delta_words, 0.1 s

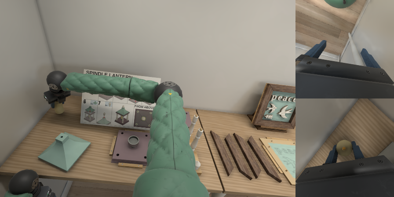R -433 582 662, -33 91 27, 62 0 78, 43. L -389 851 272, 0 100 0, -99 0 -13, 110. Camera 1528, 7 59 80, 99 -12 0

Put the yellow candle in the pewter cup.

R right 44 up 13 near 30 cw 4 close 10 L right 1 tipaway 0
